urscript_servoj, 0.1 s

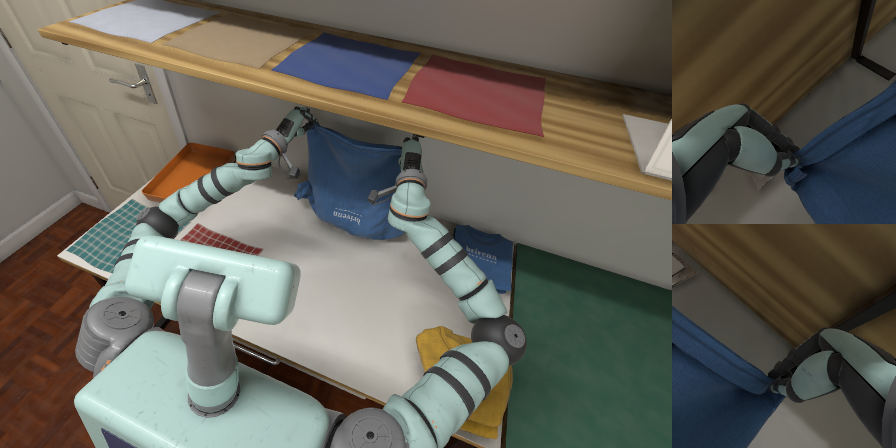R joints 89 55 -47 99 16 -57 90, 716 -110 1173, 89 19 -41, 40 9 91, 0, tips 10 32 104, 18 41 105, 3 43 106. L joints 79 51 -31 100 18 -54 73, 716 141 1172, 90 -19 -40, -39 8 -92, 0, tips 12 -33 105, 18 -42 106, 4 -39 105. Torso joints 146. Base. Camera 7 -189 1641, 64 22 -74, 38 -92 5
servoj([1.5558, 0.9554, -0.8171, 1.7271, 0.2778, -0.9970, 1.5641]) # right
rq_move(255) # right
set_thumb([0.010, 0.032, 0.104]) # right
set_index([0.018, 0.041, 0.105]) # right
set_middle([0.003, 0.043, 0.106]) # right
servoj([1.3765, 0.8819, -0.5369, 1.7409, 0.3193, -0.9446, 1.2827]) # left
rq_move(255) # left
set_thumb([0.012, -0.033, 0.105]) # left
set_index([0.018, -0.042, 0.106]) # left
set_middle([0.004, -0.039, 0.105]) # left
set_torso([0.146])
set_base([0.000, 0.000, 0.0000])

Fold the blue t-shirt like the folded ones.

servoj([1.5490, 0.9395, -0.8106, 1.6993, 0.1854, -0.9576, 1.5957]) # right
set_thumb([0.019, 0.070, 0.080]) # right
set_index([0.015, 0.015, 0.088]) # right
set_middle([0.004, 0.028, 0.096]) # right
servoj([1.3739, 0.8603, -0.5245, 1.7112, 0.2405, -0.8905, 1.2882]) # left
set_thumb([0.019, -0.072, 0.079]) # left
set_index([0.014, -0.014, 0.088]) # left
set_middle([0.005, -0.026, 0.096]) # left
set_base([0.000, 0.000, -0.0002])
